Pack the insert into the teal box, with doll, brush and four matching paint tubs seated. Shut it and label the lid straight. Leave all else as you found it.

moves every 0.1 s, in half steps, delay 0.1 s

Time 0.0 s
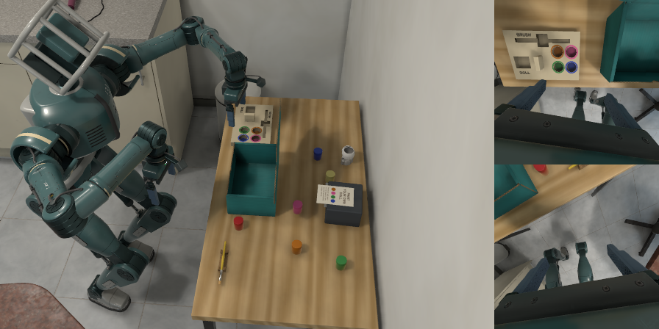C547 R429789493500600499469499405110e382746437 L482799584500600500470500405110e445755648

hold
R500496500 L500496500
R500486500e500486500 L500486500e500486500
R500472500e500470500 L500472500e500470500
R500458500e500458500 L500458500e500458500
R500450500e500454500 L500448500e500454500
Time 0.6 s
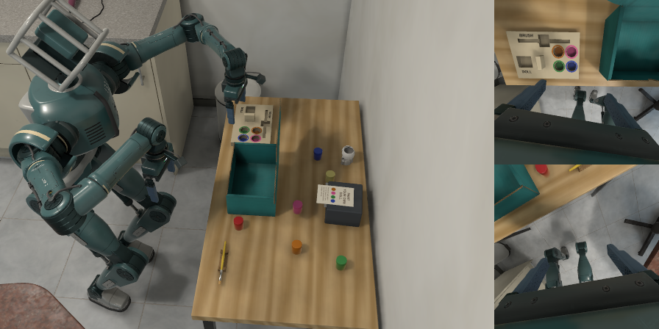C547 R429784493500600499469499405110e382741437 L482793584500600500470500405110e445750648

R500446500e500452502 L500446500e500452498
R500454500e500456500 L500454500e500456500
R500458500e500458500 L500458500e500458500
R500458500e500458500 L500458500e500458500
R500456500e500458500 L500458500e500458500
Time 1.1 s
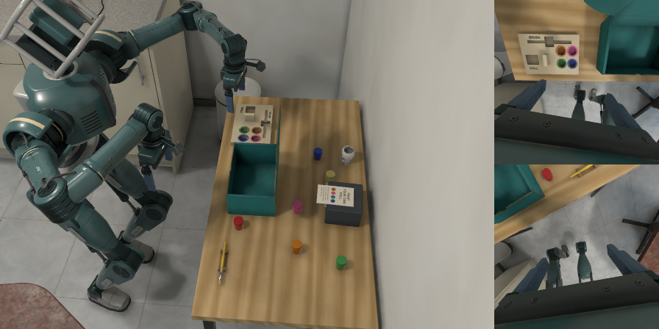C547 R429771493500600499469499405110e382729437 L482780584500600500470500405110e445738648

R500458500e500458500 L500460500e500460500
R500462500e500460500 L500460500e500460500
R500462500e500460500 L500460500e500460500
R500460500e500460500 L500460500e500460500
R500458500e500458500 L500460500e500460500
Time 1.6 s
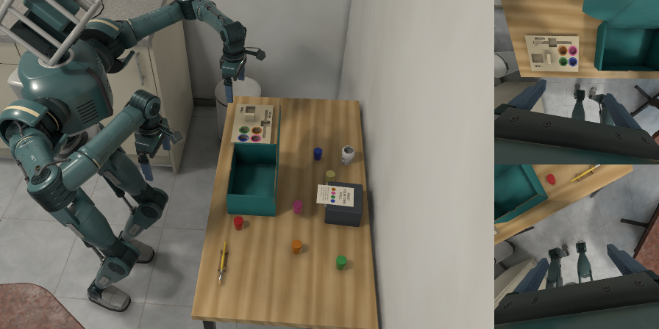C547 R429761493500600499469499405110e382718437 L482770584500600500470500405110e445727648

R500464500e500462500 L500466500e500460500
R500478500e500470498 L500478500e500468502
hold
hold
hold
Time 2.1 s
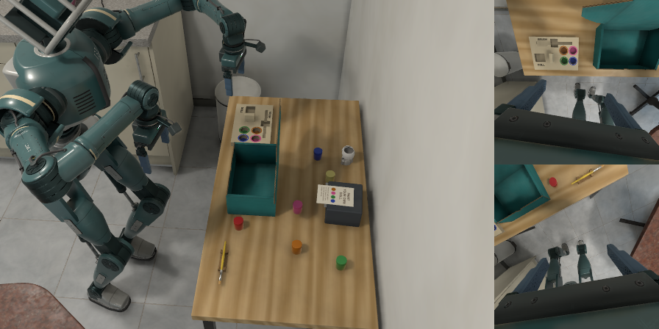C547 R429756493500600499469499405110e382712437 L482765584500600500470500405110e445721648

hold
hold
L500498500
R500500504502502500500
R499500512506504502500
R499502520510508503500
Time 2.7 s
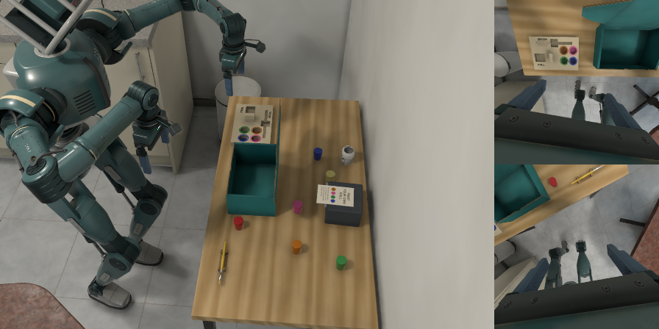C547 R429756494500600500468500405110e382712437 L482765584500600500470500405110e445721648

R498502530516512503500e502500502
R499500540522516504500e500498500
R498498550527520508500e500498500
R498496560533524510500e502500502
R499490568537530513500e502504500
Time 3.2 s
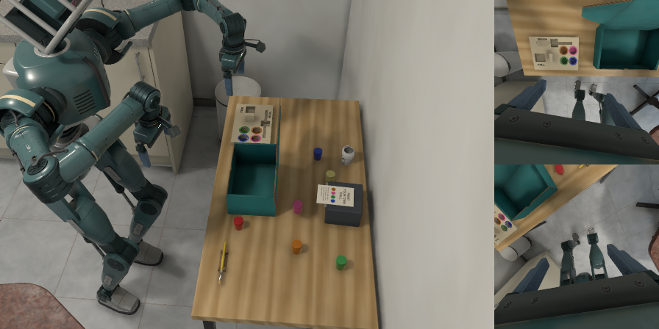C547 R429756504497598519456515412110e383712437 L482765584500600500470500405110e445721648

R499482574541536517500e502504500
R502474580546542523500e502504500
R508464584550546528500e502504500
R514452585555550534500e504510500
R524442580557556540500e504510500
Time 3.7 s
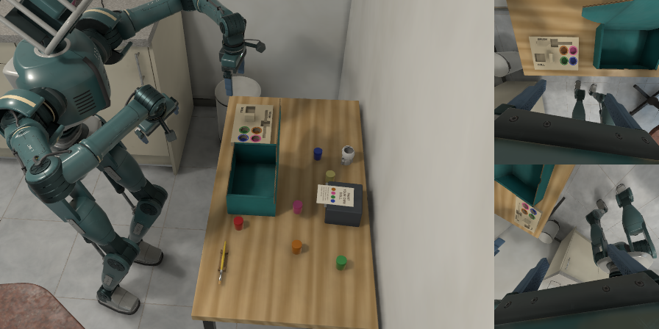C547 R430750524493581558424533445110e384714437 L482765584500600500470500405110e445721648

R533430574558560548500e504510500
R547422565560562556500e504510500
R562418554563566564500e504506502
R577418537565568571500e504506502
R592420517568568575500e504510500
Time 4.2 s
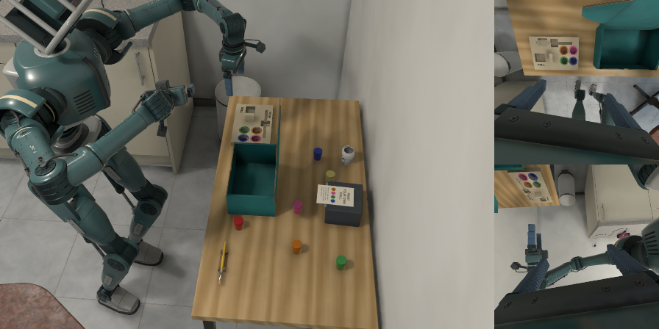C547 R442730542508539592400500509110e385715438 L482765584500600500470500405110e445721648

R602430497568568579500e506510502
R611446480568566583500e508508503
R610468472566564583500e511502507
R600492471560562578500
R586516474549558573500
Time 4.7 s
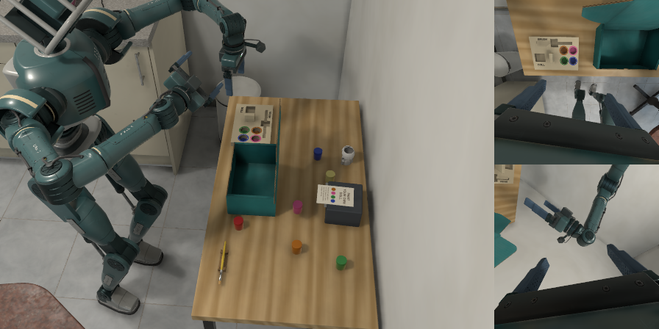C547 R469716539551503586447423534110e388716439 L482765584500600500470500405110e445721648

R569540481539556567500
R553562482531556564500e522480522
R536580477522558561500
R524588466516558559500
R515580453514562557500
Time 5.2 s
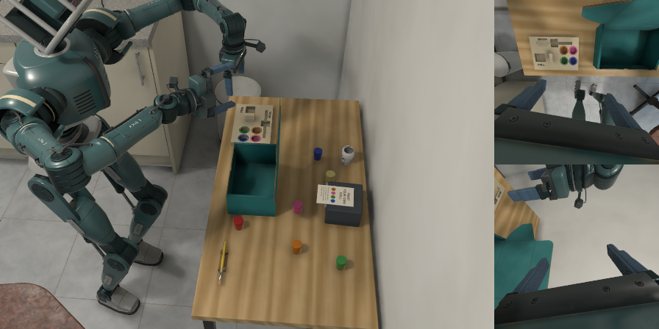C547 R484731532582521553514402516110e393711445 L482765584500600500470500405110e445721648

R506564439516566553500
R499534430521568545500
R494506422527570538500e502492506
R490482419533570534500e500498502
R482478419539572533500e498502496
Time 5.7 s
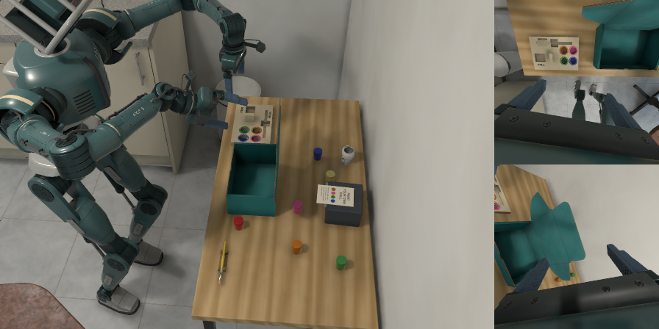C547 R484740515586551509551418474110e395707449 L482765584500600500470500405110e445721648

R472480422543572535500e498502496
R463494429545572539500e500506496
R453512435547574543500e502510498
R448524446547576545500e504512500
R445528456543572545500
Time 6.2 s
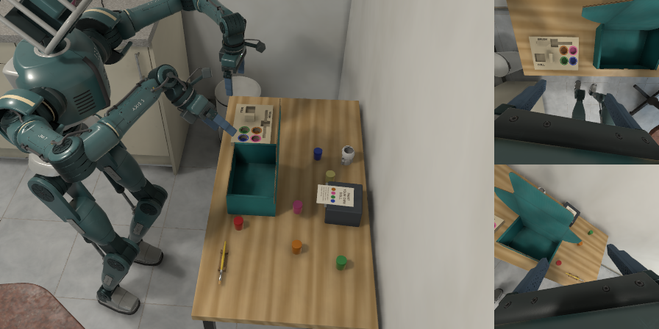C547 R475739497560579486536458416110e395709448 L482765584500600500470500405110e444721648

R448526470537564543500
R450522478531558540500
R455518485525550536500
R459512489520544533500
R465506492518536529500
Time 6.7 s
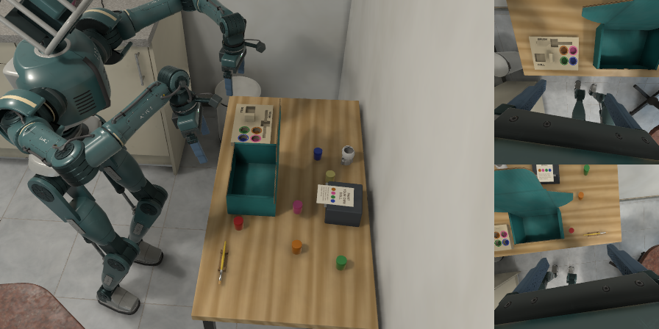C547 R462745490521597491493493400110e396711448 L482765584500600500470500405110e444721648

R470504496514530525500
R476502498509524519500
R482500497507516516500
R488500499505510510500
R494500498502506506500
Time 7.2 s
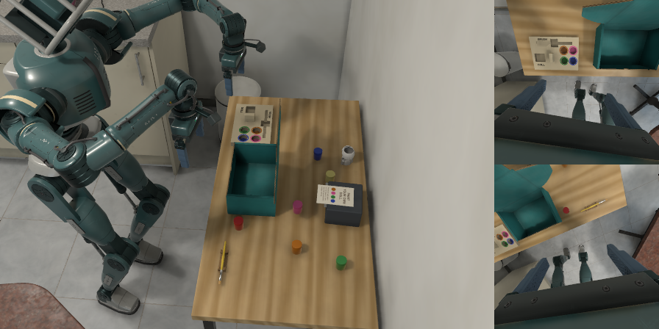C547 R455745489501600500472500404110e396712448 L482765584500600500470500405110e445721648

hold
hold
hold
B505502503
B514507510
B527513519
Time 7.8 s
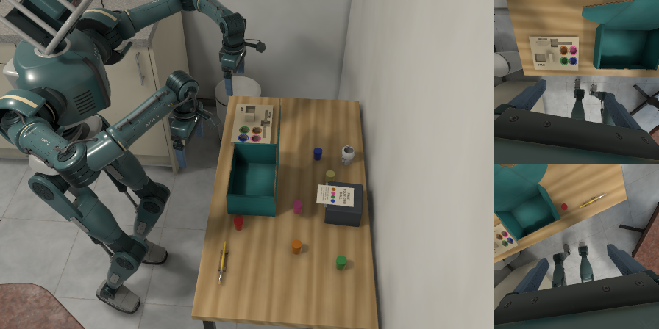C547 R456745490500600500470500404110e400713449 L483764585500600500471500404110e446721649

B538519527
B548523533
B553527537
B557529539
B558530541
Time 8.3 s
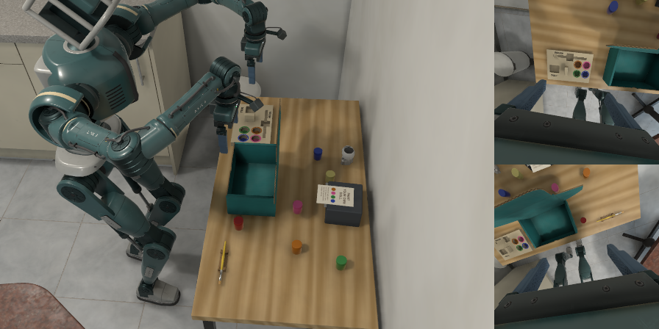C547 R488745507500600500481500402110e440713461 L504765604500600500482500402110e462721665

B556528539
B551526537
B545522532
B535517525
B524512517
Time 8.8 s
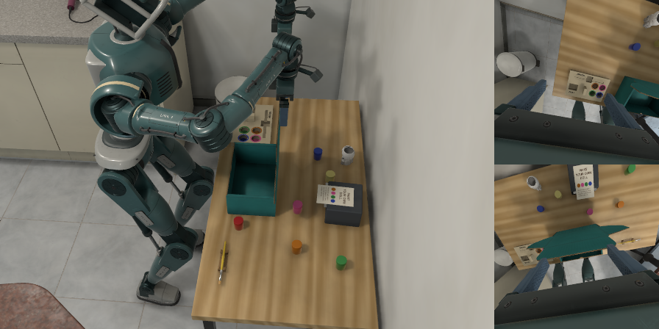C547 R524746532500600500494500400110e479712478 L527765631500600499495499400110e475721684

B512506508
hold
hold
hold
hold
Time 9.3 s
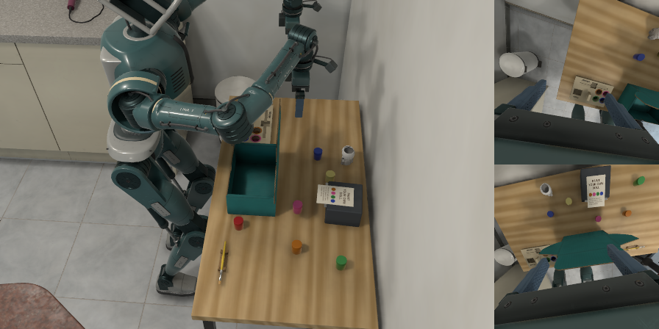C547 R529745536500600500496500400110e484712480 L530765635500600500497500400110e477721686

hold
hold
R502522476500494502460e489496483
R504546452502488506460e481508465
R505564431503486508460e479526455
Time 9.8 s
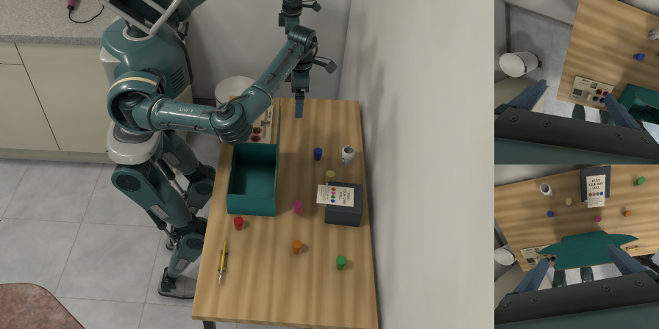C547 R529748533499600500499500400103e482713477 L530765635500600499497499400110e477721686

R504574423503482510460
R504578421501480510465
R502580422501480510500
R502580422501482510500
R502580422499482510500
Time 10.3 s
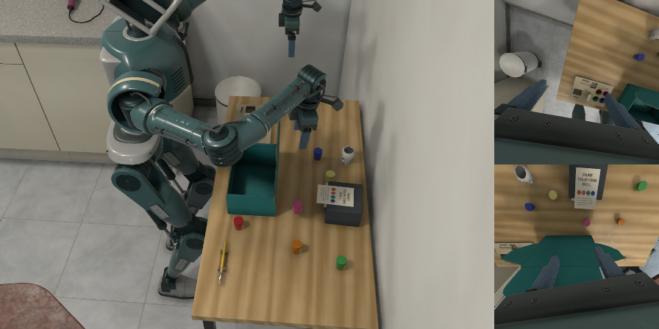C547 R530768513490599501516503401058e476724467 L530765635500600500497500400110e477721686

R504582423497482508500
R505582425497482508500e487524485
R502580424497482508500
R504580419497484508500
R504580421496486506500
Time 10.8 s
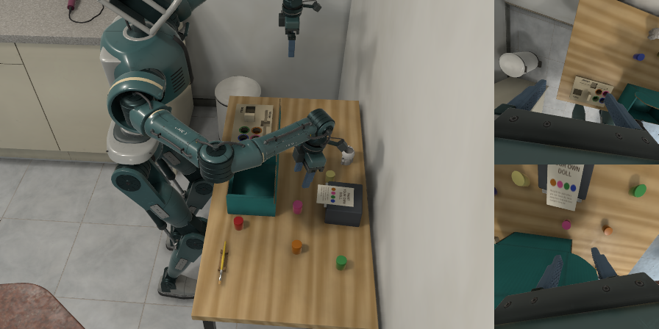C547 R531789493482598496531502405055e473732463 L530765635500600500497500400110e477721686

R504580421494488506500
R504582423494488504500
R503578430496490504500
R502568442496492502500
R499556458
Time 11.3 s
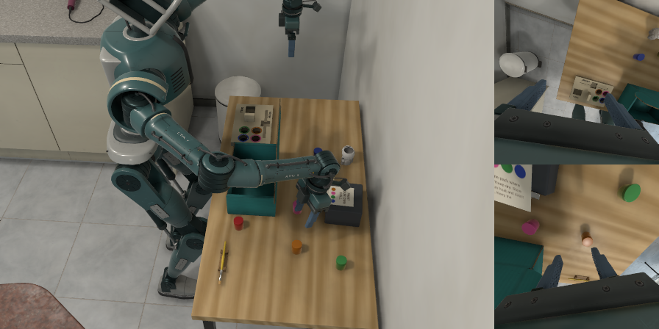C547 R532810473477597491541501409055e473740463 L530765635500600500497500400110e477721686

R498544474498498500500
R497534482
R497520492
R498510496
hold
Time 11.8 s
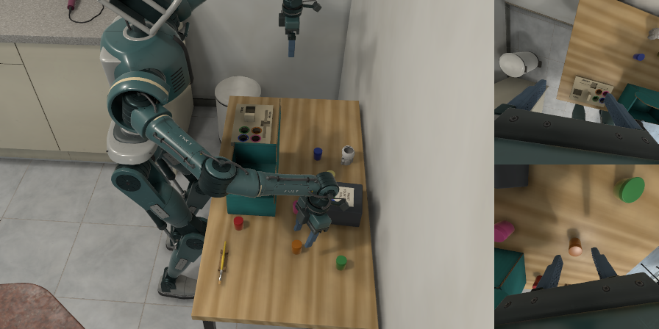C547 R531819467476597489542500409055e473744464 L530765635500600500497500400110e477721686

hold
hold
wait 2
R492516503
R486532501
R484540499
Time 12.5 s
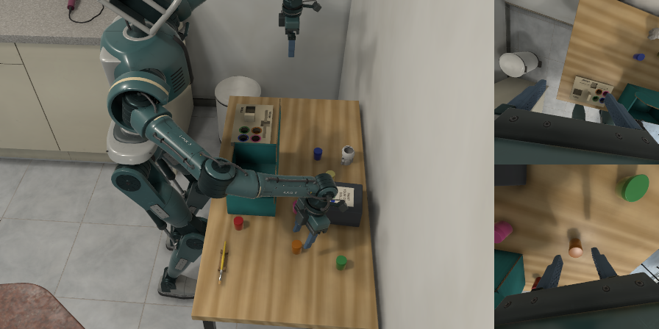C547 R530823468477597489542500409055e472745464 L530765635500600500497500400110e477721686

R488536497
R492532499500498500500
R494526498
R496516498
hold
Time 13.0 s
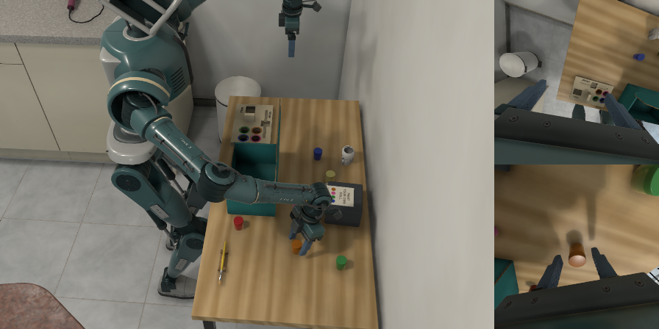C547 R527830467477597489543500410055e471749464 L530765635500600500497500400110e477721686

hold
R500500500500500500460
R500500500500500500460
R500500500500500500460
R500500500500500500460
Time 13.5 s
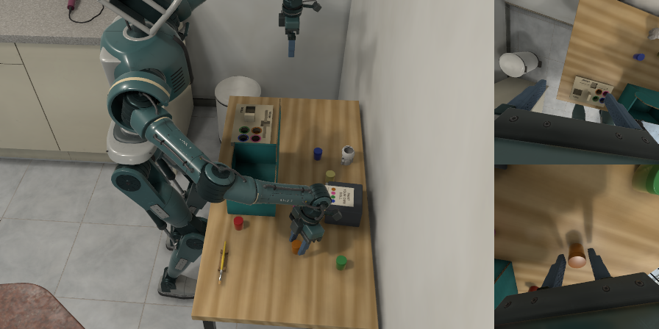C547 R527830467477597489543500410034e471749464 L530765635500600500497500400110e477721686

R500500500500500500466
hold
R500496500
R498470498
R494440494
R481414485500502500500
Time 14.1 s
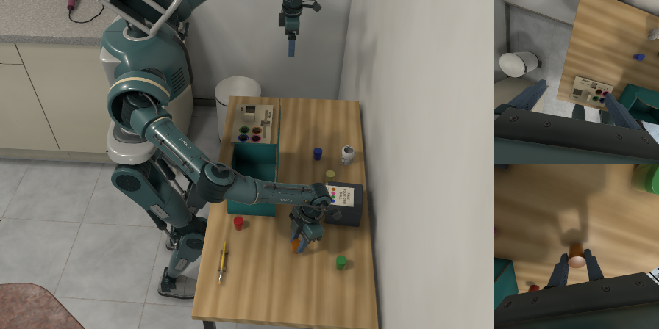C547 R527826467477597489543500410030e470746461 L530765635500600500497500400110e477721686

R464402479500504500500e456448453
R446402480500504500500
R435408489500504502500
R426414505500504502500
R422422524500504502500
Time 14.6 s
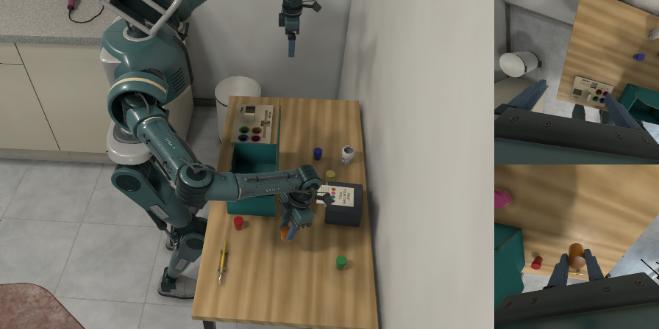C547 R515802463477597490540500408030e454735449 L530765635500600500497500400110e477721686

R421434548
R427444567500502502500
R436454583500502502500
R445462594e502488500
R451472602e521488509
